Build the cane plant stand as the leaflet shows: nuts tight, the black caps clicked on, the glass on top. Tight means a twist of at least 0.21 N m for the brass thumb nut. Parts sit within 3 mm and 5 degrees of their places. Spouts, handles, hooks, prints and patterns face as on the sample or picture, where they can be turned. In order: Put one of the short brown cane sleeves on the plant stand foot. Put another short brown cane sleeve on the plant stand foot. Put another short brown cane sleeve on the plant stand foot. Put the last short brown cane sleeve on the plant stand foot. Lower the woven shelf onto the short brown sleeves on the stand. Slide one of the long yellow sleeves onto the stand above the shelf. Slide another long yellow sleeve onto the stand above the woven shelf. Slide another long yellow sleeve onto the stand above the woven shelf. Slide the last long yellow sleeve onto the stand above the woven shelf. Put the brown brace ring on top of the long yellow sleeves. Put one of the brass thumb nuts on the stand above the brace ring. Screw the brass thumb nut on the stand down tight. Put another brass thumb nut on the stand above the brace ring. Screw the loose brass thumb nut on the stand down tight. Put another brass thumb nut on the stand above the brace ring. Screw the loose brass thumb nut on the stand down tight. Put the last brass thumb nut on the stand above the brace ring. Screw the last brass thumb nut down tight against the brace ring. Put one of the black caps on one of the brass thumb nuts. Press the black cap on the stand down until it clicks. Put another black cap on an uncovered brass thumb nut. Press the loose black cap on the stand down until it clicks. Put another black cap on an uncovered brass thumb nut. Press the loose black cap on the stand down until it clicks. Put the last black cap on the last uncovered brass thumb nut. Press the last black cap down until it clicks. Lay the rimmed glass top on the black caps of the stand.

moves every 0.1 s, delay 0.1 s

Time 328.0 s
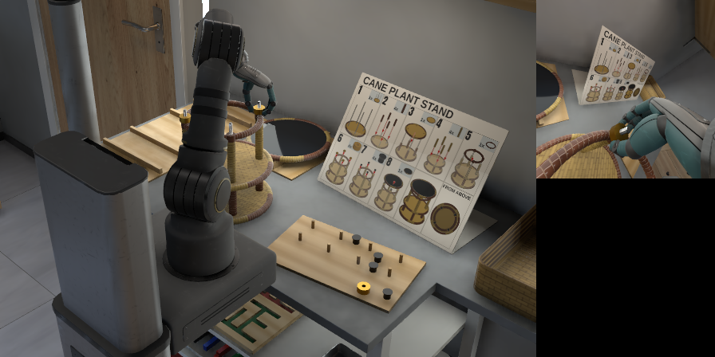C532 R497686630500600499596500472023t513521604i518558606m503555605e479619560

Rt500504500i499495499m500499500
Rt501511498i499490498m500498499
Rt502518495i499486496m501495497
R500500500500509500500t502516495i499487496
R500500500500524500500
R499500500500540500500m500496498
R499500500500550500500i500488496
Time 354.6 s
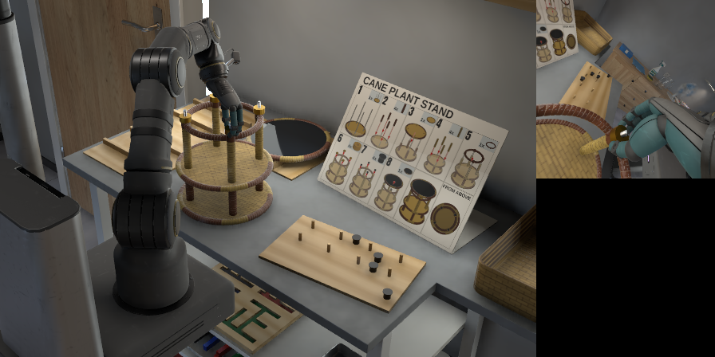C532 R482685603500600499547499412021t514519604i518554605m503553605e452628549

hold
Rt499507499i499494498m501497499
R499499499500495500500t500502500i500499500m500499500
R499499499500476500500t500499500i500501500m500501500
R500500499500453500500t500499500i500501500m500502500
R500500500500434500500t500498500i500502500m500502500
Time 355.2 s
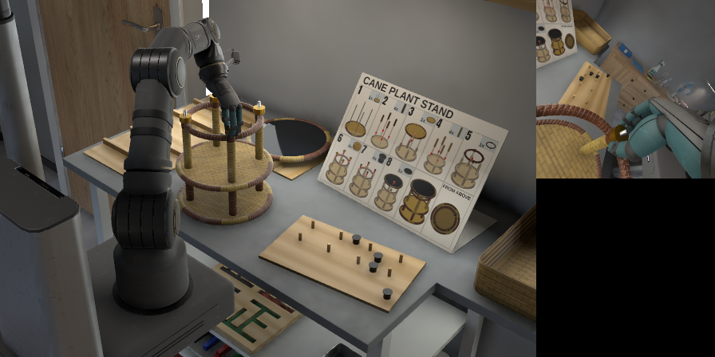C532 R481685603500600499550499413023t514519605i518555606m503553606e451627549

R501499500500424500500t500497500m500503500
R500499500500421500500t499495500i500507499m500508500
R500499500500420500500t499498500
R500499499500420500500t499500500
R500499499500420500500i500501500
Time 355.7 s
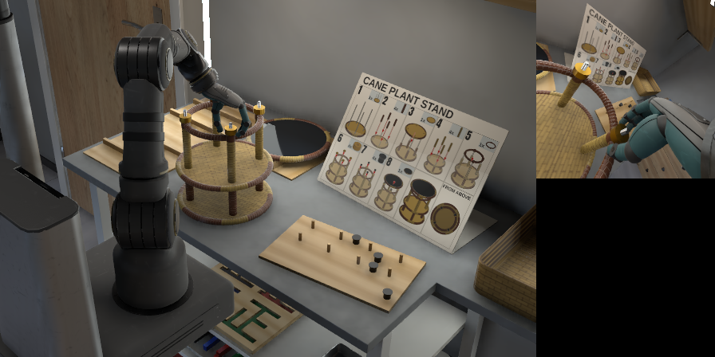C532 R481685604500600500600500497035t513515605i518562605m503562606e449613525

R500499499500425500500
R500500499501430500500
R500499500501436500500
R501499501502443500500
R502499501502448499500
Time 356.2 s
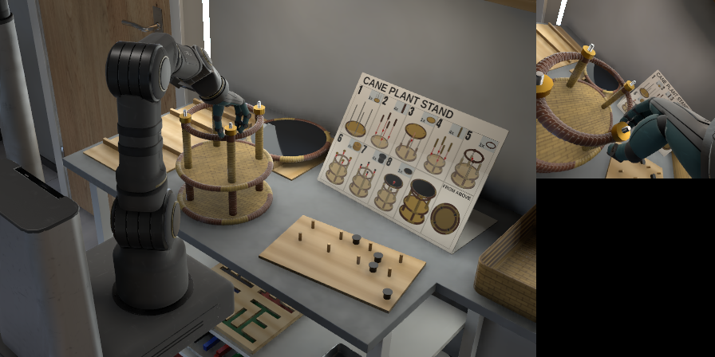C532 R481686603499600499562502579034t513515605i518563605m503562605e451610510

R503499501502451499500
R503499501501450499500m501501500
R502498502501448500500
R500498502502444500500
R500497503502436501500
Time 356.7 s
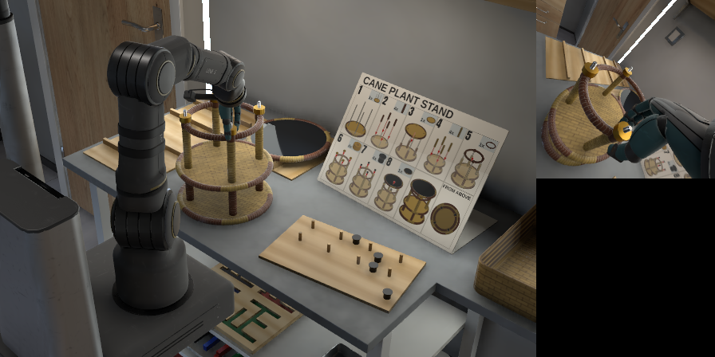C532 R481686603500600498502502600035t513515605i518563605m504563605e453610513

R500498502503429501500m499500500
R501498502502423501500
R500499501502420501500
R500499500501419501500
R500500499501419501500
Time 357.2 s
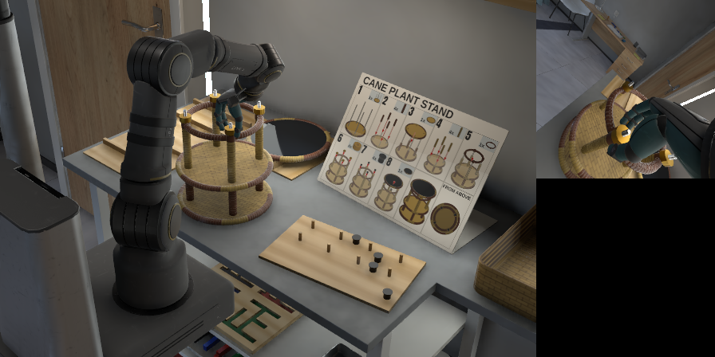C532 R481685604501600499428501569035t513515605i518563605m503563605e458615528

R501500498500420502500e520539553
R501500498500425502500
R501500498499446501500
R500499499499468501500
hold
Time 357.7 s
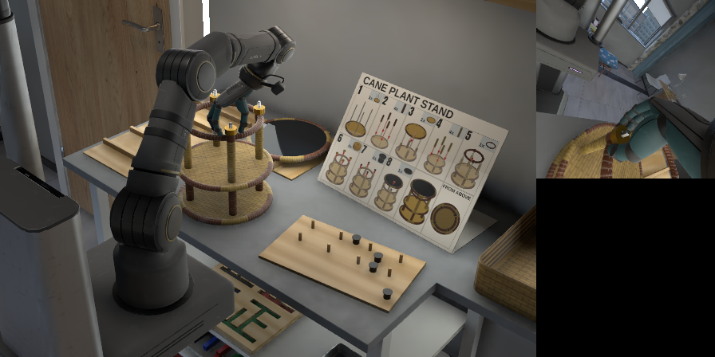C532 R481686604500600500403500477035t513515605i518563605m503563605e465628547

hold
hold
hold
Rt500504500i500496500m500497500
Rt500505500i500495500m500495500
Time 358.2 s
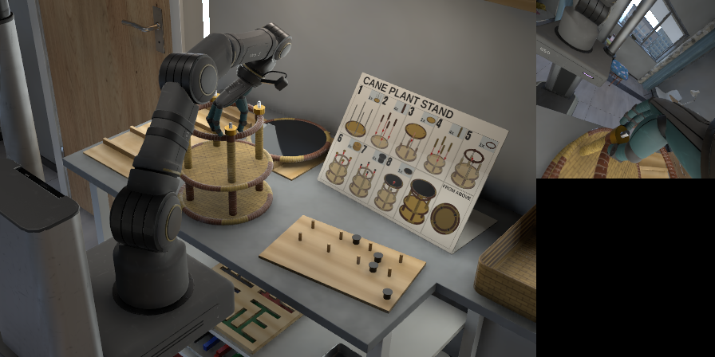C532 R481685603500600500406499466033t513516605i518562605m503563605e466630549

Rt500505500i500495500m500495500
Rt499500500i500495500m500495500
Rt500499500i500495500m500495500
Ri500495500m500495500
Ri500494500m500495500
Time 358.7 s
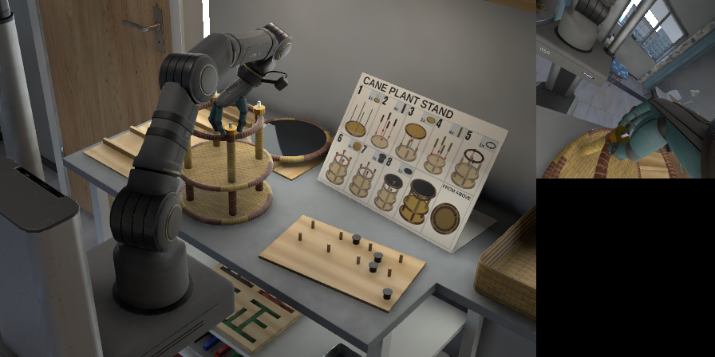C532 R481685603500600500406499466024t513517605i518554606m503554605e466630549

Ri500499500m500495500
Rt500503500i500498500m500499500
Rt500507499i499495498m501499499
Rt500511498i499492498m501498499
Rt500509498i499493498
R501500500500505500500m500497498
R501500500501525500500
R501500500501548500500
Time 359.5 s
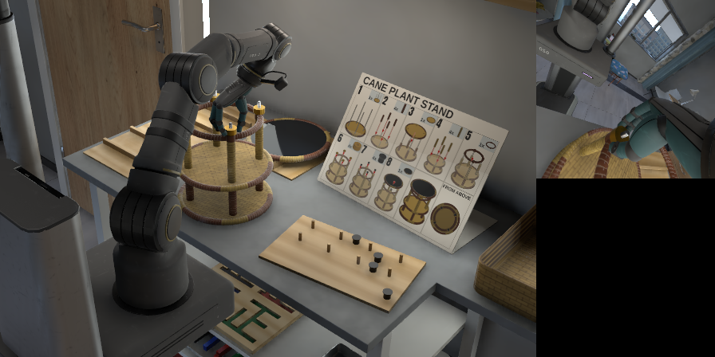C532 R481685603500600499405499468021t513519605i518553606m504553605e466630548

R501499500500566500500t501509498m500497499
R502499500500575500500t501510498i500492497
R502500500500579500500
R502500499500580500500t501511498m500496499
R502500499500580500500t502511498
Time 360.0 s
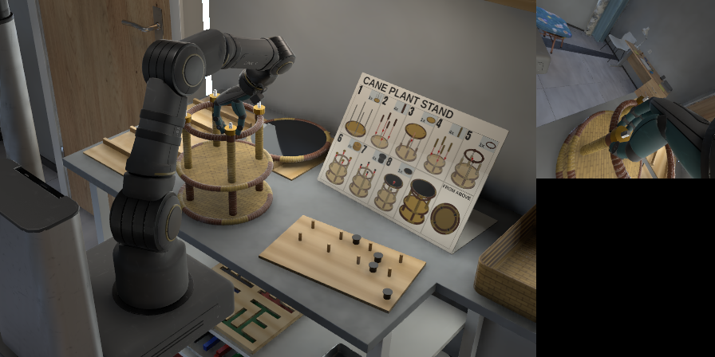C532 R481685604501600500413501549021t512519604i518553605m503553605e461619535

R502500498501579501500
R502500498501572500500
R502500497501565500500
R502500497501559500500t503509498i499490497m501494498
R501500498501554500500
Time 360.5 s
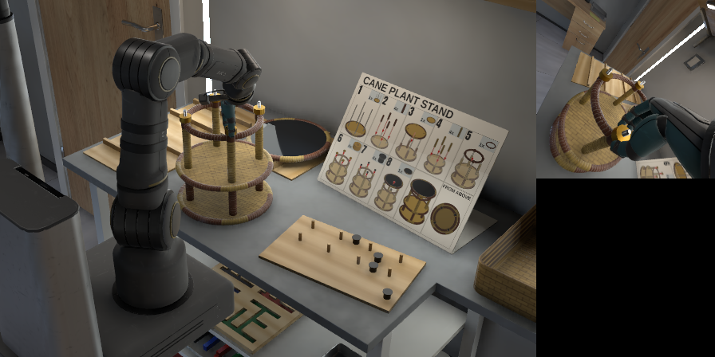C532 R481686604500600499498501600021t512522604i519555606m503555606e453610512

R501500498501550500500
R500500498501548499500
R500500498500550499500
R500500498500554499500
R501500498500560499500
